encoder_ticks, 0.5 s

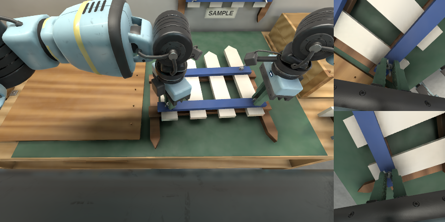R joints 115 59 -87 117 -92 90 -28, 455 -279 871, 0 0 -100, 100 -7 0, 13. L joints 118 13 -90 101 -92 90 28, 442 -9 872, 0 0 -100, -87 -49 0, 13. Torso joints 363. Base. Head 0 60. Camera 196 0 1247, 50 0 -87, 0 -100 0
3357,2724,1063,3382,996,3074,1729,13,3392,2195,1022,3201,999,3069,2365,13,363,0,0,2048,2049,2732

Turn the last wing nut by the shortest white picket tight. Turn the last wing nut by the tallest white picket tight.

3351,2725,1071,3380,996,3077,2435,0,3401,2196,1012,3201,1007,3059,1659,0,363,0,0,2048,2048,2732
